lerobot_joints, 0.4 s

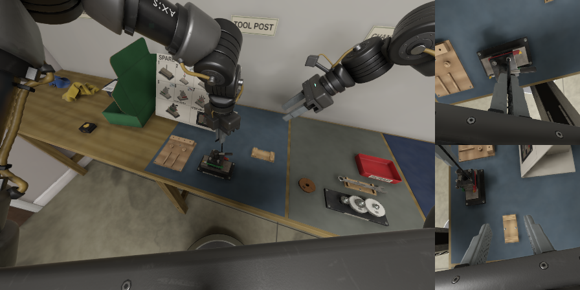R joints 100 60 -78 113 -72 23 81, 503 -271 244, 18 55 -82, 95 -31 0, 50. L joints 130 -11 -124 98 -44 34 -32, 455 -42 181, -1 1 -100, -80 -60 0, 4. Torso joints 732. Base. Head -4 51. Camera 126 -6 559, 62 -5 -78, -8 -100 0
{"right_j1.pos": 100.3, "right_j2.pos": 60.5, "right_j3.pos": -77.5, "right_j4.pos": 113.4, "right_j5.pos": -72.2, "right_j6.pos": 22.5, "right_j7.pos": 80.6, "right_grip.pos": 45, "left_j1.pos": 129.9, "left_j2.pos": -11.0, "left_j3.pos": -123.6, "left_j4.pos": 97.7, "left_j5.pos": -43.8, "left_j6.pos": 34.2, "left_j7.pos": -32.1, "left_grip.pos": 4, "t1.pos": 731.8, "forward.pos": 0.0, "left.pos": 0.0, "turn_left.pos": 0.0, "pan.pos": -4.3, "tilt.pos": 51.4}

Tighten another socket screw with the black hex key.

{"right_j1.pos": 100.3, "right_j2.pos": 60.5, "right_j3.pos": -77.6, "right_j4.pos": 113.4, "right_j5.pos": -72.2, "right_j6.pos": 22.5, "right_j7.pos": 80.6, "right_grip.pos": 45, "left_j1.pos": 129.7, "left_j2.pos": -11.1, "left_j3.pos": -124.3, "left_j4.pos": 96.8, "left_j5.pos": -43.7, "left_j6.pos": 34.0, "left_j7.pos": -88.0, "left_grip.pos": 0, "t1.pos": 732.2, "forward.pos": -0.1, "left.pos": 0.0, "turn_left.pos": 0.0, "pan.pos": -4.4, "tilt.pos": 51.4}
